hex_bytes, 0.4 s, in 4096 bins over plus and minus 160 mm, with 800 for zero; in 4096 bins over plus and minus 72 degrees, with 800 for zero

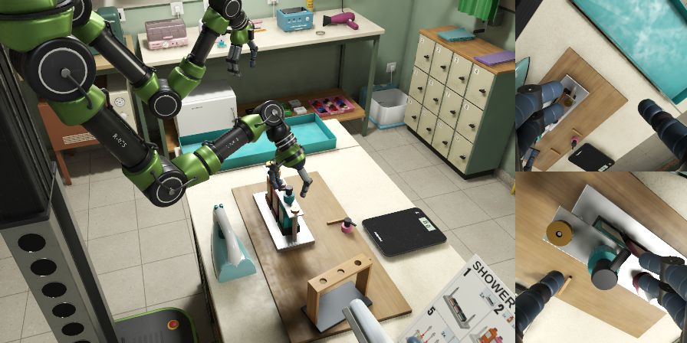R 70 807 1010, 1 100 1, -83 0 56, 70, tips 0 -44 146, 12 43 147, -12 43 147. L -63 573 1354, 0 100 0, 58 0 81, 69, tips 0 44 146, 12 -43 147, -12 -43 147. Base. Camera 1006, -2 59 81, 100 3 0

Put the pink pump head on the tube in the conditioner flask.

76073F6577F77C8AF071E8008008008008008008008008008047FE7FF80080080071C800800800800800800800800800800800800
